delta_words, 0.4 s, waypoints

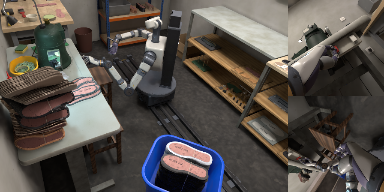R -286 1166 2068, -16 -31 -94, -17 94 -28, 47, tips 15 16 124, 21 78 125, 4 78 125, -13 78 122, -28 80 110. L -478 1087 1666, -89 41 -20, 40 91 9, 0, tips 33 -78 94, 29 -108 122, 6 -40 64, -10 -37 59, -22 -38 54. Base. Camera 1706, 4 65 76, 100 -6 0

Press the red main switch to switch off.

R right 0 tipaway 0 close 1t500500500i500500500r500500500l500500500 L down 3 ccw 1t500500500i499498499m500500500r500500501l501501500 B500500500
